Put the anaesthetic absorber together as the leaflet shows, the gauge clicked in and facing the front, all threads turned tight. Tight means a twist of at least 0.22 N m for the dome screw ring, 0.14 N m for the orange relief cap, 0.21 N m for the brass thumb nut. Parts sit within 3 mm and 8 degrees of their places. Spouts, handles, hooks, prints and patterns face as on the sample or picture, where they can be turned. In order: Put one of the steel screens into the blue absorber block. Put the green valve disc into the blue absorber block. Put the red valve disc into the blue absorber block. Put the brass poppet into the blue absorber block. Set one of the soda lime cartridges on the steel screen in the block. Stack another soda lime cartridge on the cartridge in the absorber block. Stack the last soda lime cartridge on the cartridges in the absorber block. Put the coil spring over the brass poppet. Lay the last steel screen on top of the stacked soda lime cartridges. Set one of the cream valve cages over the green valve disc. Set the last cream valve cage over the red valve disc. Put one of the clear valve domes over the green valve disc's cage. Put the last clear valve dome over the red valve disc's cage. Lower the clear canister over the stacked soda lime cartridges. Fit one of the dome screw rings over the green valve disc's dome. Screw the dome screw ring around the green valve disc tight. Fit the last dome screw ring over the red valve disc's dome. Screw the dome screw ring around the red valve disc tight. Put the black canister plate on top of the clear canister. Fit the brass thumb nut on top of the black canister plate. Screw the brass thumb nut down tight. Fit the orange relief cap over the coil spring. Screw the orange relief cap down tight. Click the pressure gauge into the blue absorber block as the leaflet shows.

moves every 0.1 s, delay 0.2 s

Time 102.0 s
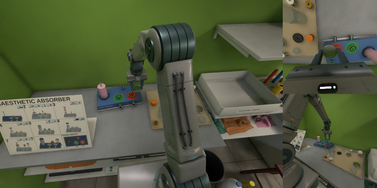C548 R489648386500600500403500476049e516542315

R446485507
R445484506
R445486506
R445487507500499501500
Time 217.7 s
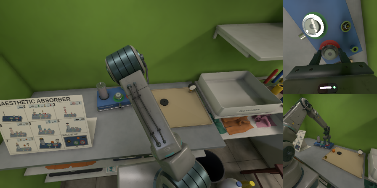C548 R482671395500600500526500596056e488561323

hold
hold
hold
R500501499499500500510
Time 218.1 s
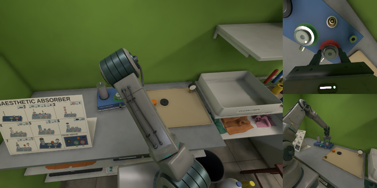C548 R482671395500600501557499582056e484563321

R500501499499500500508
hold
hold
R500499500500494501500
R500499500500479500500
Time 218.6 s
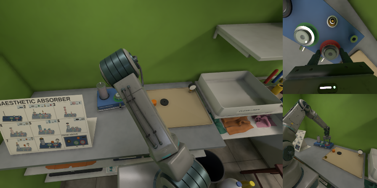C548 R482671395501600500558500582064e484563321

R500499500501463500500
R501500501501451500500
R501500500500445500500
R501500500500442500500
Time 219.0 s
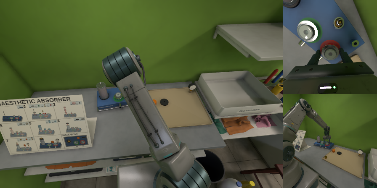C548 R482671395500600500534500594064e487562322

R500499500500442500500
R500499500500442500500
R500500500501442500500
R500500500501442501500
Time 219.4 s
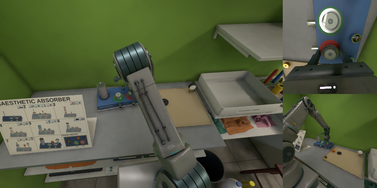C548 R482671395500600500456500590064e494559325

R501500500500442500500
R501500500500442500500
R500500500500442500500
R500499500500442500500
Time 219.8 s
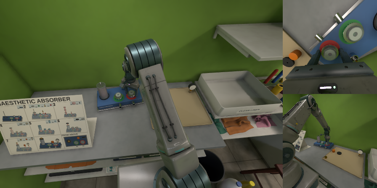C548 R482671395500600500404500529064e502558328

R500499500500442500500
R500500500500442500500
R501500500500442500500
R501500500501442500500
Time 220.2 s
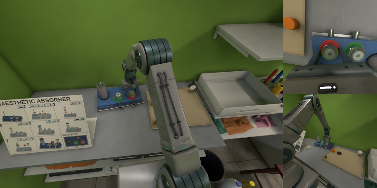C548 R482671395500600500414500450064e509558331

R500500500501442500500
R500500499500442500500
R500500500500442500500
R501500500500442500500
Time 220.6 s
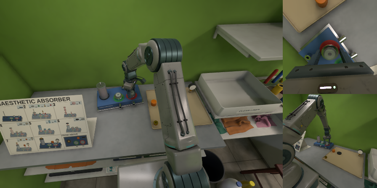C548 R482671395500600500478500402064e517558334

R501500500500442500500
R500500500500442500500
R500500500500445500500
R500500500500451500500
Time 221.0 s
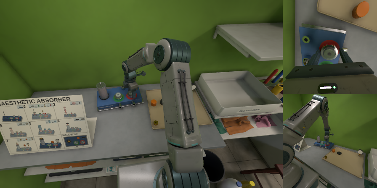C548 R482671395500600500557500418064e524561337

R500500500500463500500
R500500500500480500500
R500500500
hold
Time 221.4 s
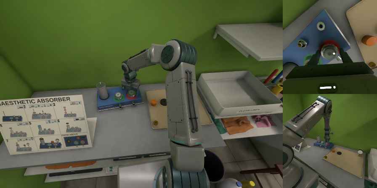C548 R482671395501600500596499472064e530563339

hold
R500500500500500501460
R500500500500500501460
R500500500500500500460
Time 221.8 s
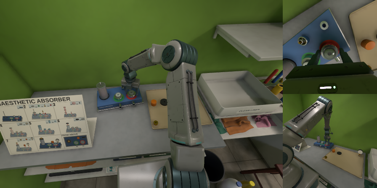C548 R482671395501600499597499477064e530564340

R501500499500500500490
R501500499500506500490
R501500499500521500490
R501500499500537500500
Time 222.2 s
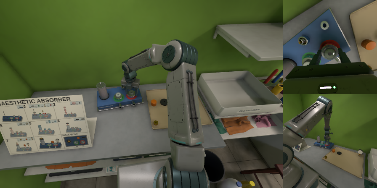C548 R482671395500600500597500478056e531564339

R501500499500549500500
R501500499500556500500
R501500499500558500500
R501500499499559500500
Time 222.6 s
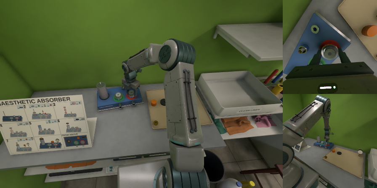C548 R482671395500600500578500438056e527562338

R501500499499559500500
R501500499499559500500
R501500499499559500500
R501500499499559500500
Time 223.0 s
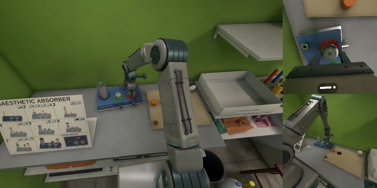C548 R482671395499600500508500400056e520559335

R501500499499559500500
R500500499498559500500
R500500499498559500500
R500500499499559500500
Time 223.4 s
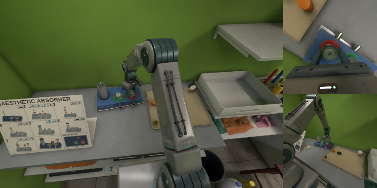C548 R482671395500600501433501426056e512557331

R500500499499559501500
R500501499499558501500e479502493
R500501499499558501500
R500501499500558500500
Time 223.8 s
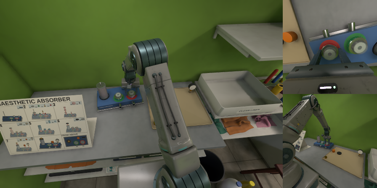C548 R482671395500600500400500500056e504558329

R500501499500558500500
R500501499499558500500
R500501499499558500500
R500501499499558500500
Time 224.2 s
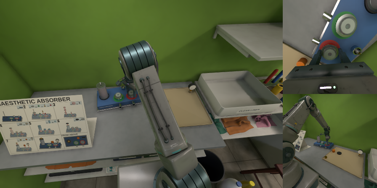C548 R482671395500600500432500573056e496559325

R500501499499558500500
R500501499499556500500
R500501499499550500500
R500501499499538500500
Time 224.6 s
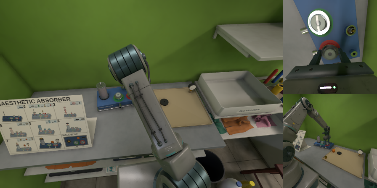C548 R482671395500600501507499600056e489561323

R500501499499520500500
hold
hold
R500501499499500500510
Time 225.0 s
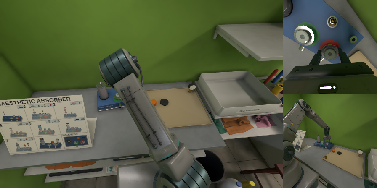C548 R482671395500600501557499582056e484563321

R500501499499500500508
hold
hold
R501499501500498500500
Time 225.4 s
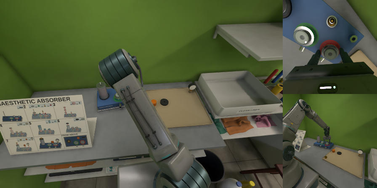C548 R482671395500600501558499581064e483563321

R500499500500487500500
R500500500500473500500
R500500500500460500500
R501500500500451500500
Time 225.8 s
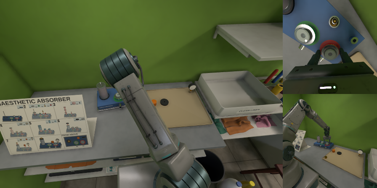C548 R482671395500600500548500588064e484563321

R500499500500447500500
R500500500500446500500
R500500500501445500500
R501500500501445500500
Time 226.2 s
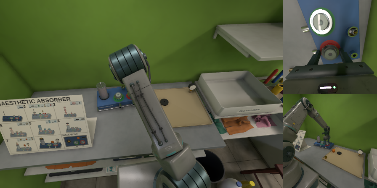C548 R482671395500600500482500598064e490561324

R501499500500446500500
R500499500500446500500
R500500500500446500500
R500500500500446500500
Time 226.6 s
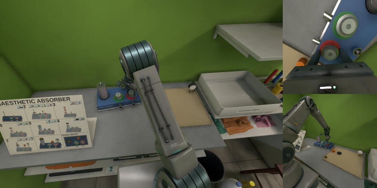C548 R482671395500600500418500558064e497559326

R501500500500446500500
R500500500500446500500
R500500500500446500500
R500500500500446500500
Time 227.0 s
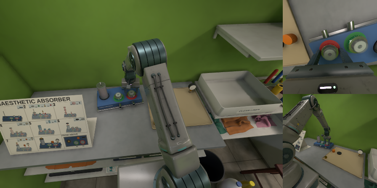C548 R482671395500600500401500485064e504558329

R501500500500446500500
R501500500500446500500
R500500500500445500500
R500500500500445500500
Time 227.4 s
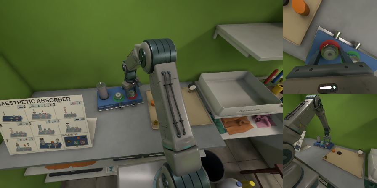C548 R482671395500600500439500420064e511558332

R500500500500446500500
R501500500501446501500
R500500500500446501500
R501500500500446500500
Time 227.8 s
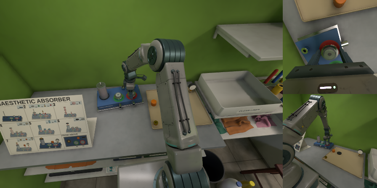C548 R482671395500600500512500401064e518559335

R500501500500446500500
R500500500501446500500
R501500500501451500500
R501500499500458500500
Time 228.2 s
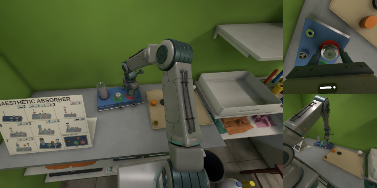C548 R482671395500600500578500437064e526562338

R500500500500473500500
hold
R500500500500498500500
hold
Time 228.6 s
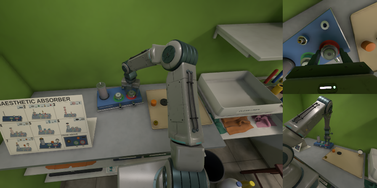C548 R482671395500600500598500482064e530564339

hold
R500500500500501500460
R500500500500500500460
R501500499500500500460
R501500499500500500490
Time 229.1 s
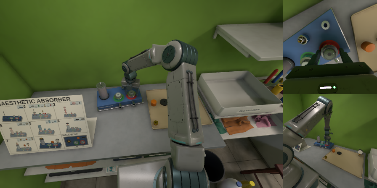C548 R482671395500600500598500482055e531564340

R501500499500501500490
R501500499500513500490
R501500499500528500500
R501500499499542500500
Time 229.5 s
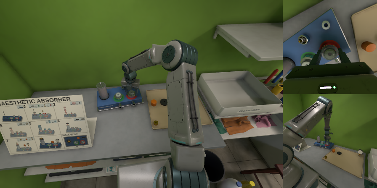C548 R482671395500600500598500481056e531564340

R501500499499551500500
R501500499499556500500
R501500499500557500500
R501500499500557500500
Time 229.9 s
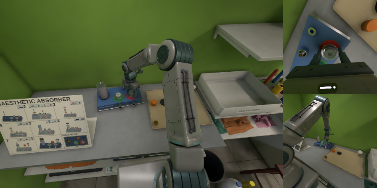C548 R482671395500600500570500429056e526562338

R501500499499557500500
R501500499499557500500
R501500499499557500500
R501500499499557500500
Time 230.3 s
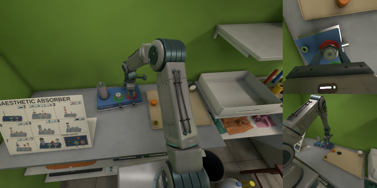C548 R482671395499600500498500400056e519559335

R501500499499557500500
R500500499499557500500
R500500499498557500500
R500500499498557500500
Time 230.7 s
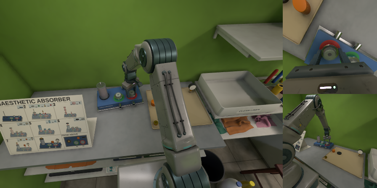C548 R482671395500600501427501431056e512558332

R500500499499556501500
R500501499499556501500
R500501499499556501500
R500501499499551501500
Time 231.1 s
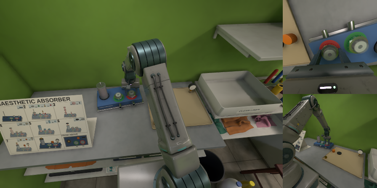C548 R482672395501600501400501504056e504558329

R500501499500544501500
R500501499500535501500
R500501499500528501500
R500501499500518501500
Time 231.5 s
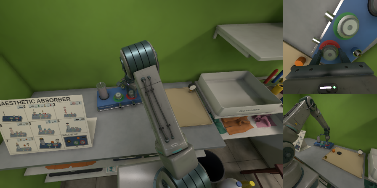C548 R482672395501600500425500566056e498559326

R501501500500510500500
hold
R501500500
R501500500500502500514
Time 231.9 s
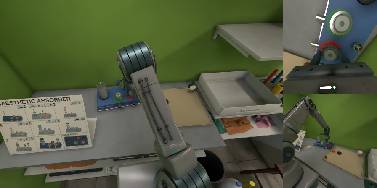C548 R482672395500600500439500579056e496559326

hold
hold
hold
hold
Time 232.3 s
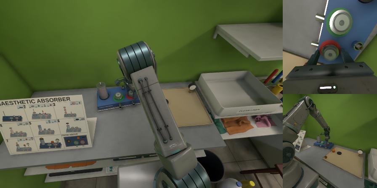C548 R482672395500600500440500580070e496559326

R500493500
R501484500
R507473499500497500500
R516468498500492500500
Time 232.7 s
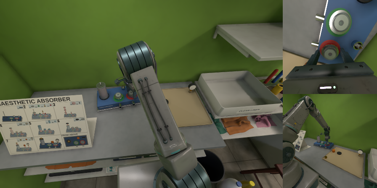C548 R482670395500600500440500580070e496559325

R528473496500487500500
R537483495500483500500
R542494495500482500500
R543500495500481500500
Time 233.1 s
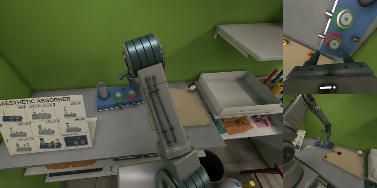C548 R490659394500600501430500572070e501552321

R543504495500481500500
R544506495500481500500
R544508495500481500500
R543510494500482500500
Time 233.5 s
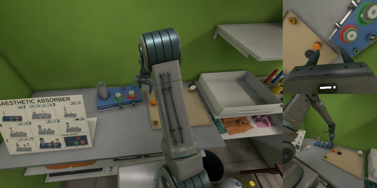C548 R507659392500600500414500551070e512548321

R542511494500482499500
R542513495500481499500
R540516496500481500500
R538520495500483500500
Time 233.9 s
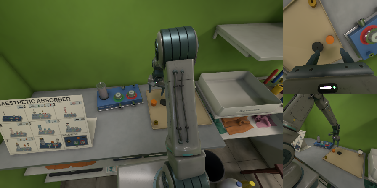C548 R525663390500600500404500526070e522547323

R528521496500488500500
R517520498
R507514499
hold
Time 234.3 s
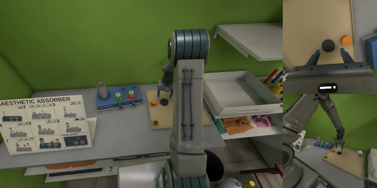C548 R538671389500600500400500506070e531549326

hold
hold
R500506500
R500512501
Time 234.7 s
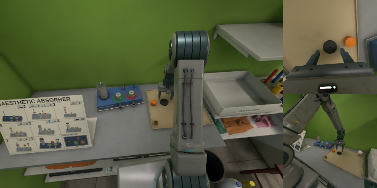C548 R540674389500600500400500506070e532551328

R500518501
R500520501
R500519500
R500515500
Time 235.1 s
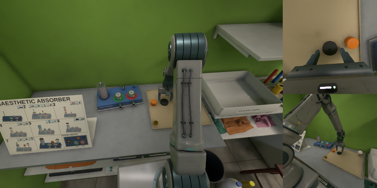C548 R539679389500600500400500506070e532553331

R500508500
hold
hold
R500500500500500500460
